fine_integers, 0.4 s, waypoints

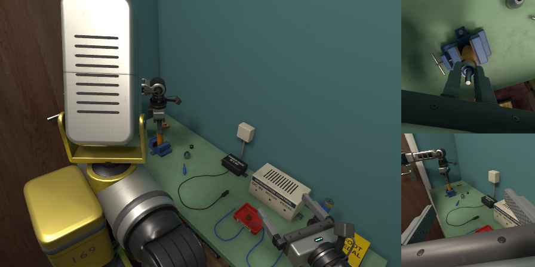R 334 -255 300, 34 94 -7, 94 -33 10, 110. L 379 398 117, 0 0 -100, -49 -87 0, 20. Base. Camera -71 -407 766, 53 61 -59, 79 -62 6
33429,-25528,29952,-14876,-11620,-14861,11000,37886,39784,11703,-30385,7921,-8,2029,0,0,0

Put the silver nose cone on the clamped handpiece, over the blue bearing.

33487,-25519,29918,-14864,-11624,-14843,11000,37886,39793,12002,-30399,7869,-6,3829,5,4,-1
